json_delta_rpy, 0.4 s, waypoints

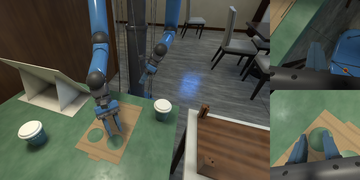R 693 -56 70, 52 34 -79, 56 -83 1, 35. L 331 50 58, 31 -48 -82, -95 -18 -26, 0. Base. Camera 997 55 557, -76 -5 -65, -6 100 -2

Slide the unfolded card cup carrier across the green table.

{"right": {"position": {"x": 23.2, "y": -5.8, "z": -5.3}, "rotation": {"roll": 1.2, "pitch": -1.0, "yaw": -0.7}}, "left": {"position": {"x": -0.8, "y": -56.1, "z": -6.7}, "rotation": {"roll": -12.0, "pitch": 11.7, "yaw": 17.0}}}
